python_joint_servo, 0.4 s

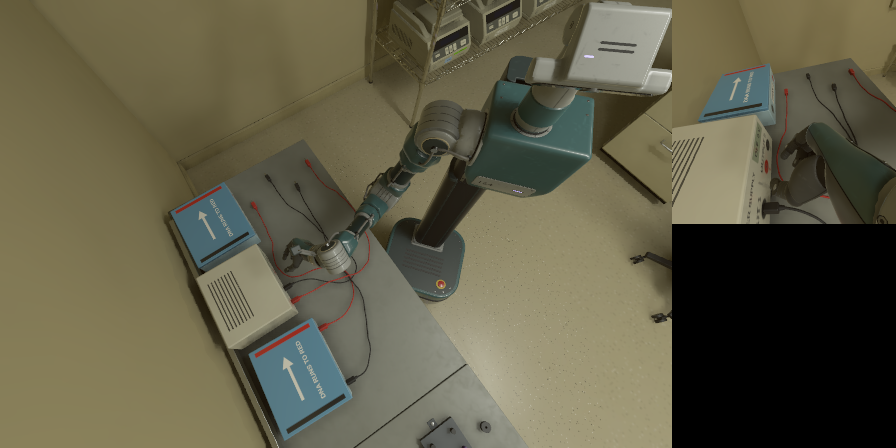R joints 1 14 19 112 -30 -103 137, 393 -490 111, 53 -47 -70, -81 -53 -26, 17, tips 15 24 125, 15 70 125, 6 44 74, -10 40 66, -22 39 60. Torso joints 769. Base. Camera 584 -217 1077, -35 -16 -92, -31 95 -5
arm.servo_j([0.009, 0.252, 0.338, 1.948, -0.529, -1.795, 2.400])
arm.gripper.move(0.017)
arm.move_thumb(0.015, 0.024, 0.125)
arm.move_index(0.015, 0.070, 0.125)
arm.move_middle(0.006, 0.044, 0.074)
arm.move_ring(-0.010, 0.040, 0.066)
arm.move_little(-0.022, 0.039, 0.060)
torso.move(0.769)
base.move(0.000, 0.000, 0.000)

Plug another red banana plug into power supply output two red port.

arm.servo_j([0.085, 0.219, 0.604, 1.857, -0.599, -1.806, 2.400])
arm.move_thumb(0.015, 0.025, 0.124)
arm.move_little(-0.021, 0.039, 0.060)
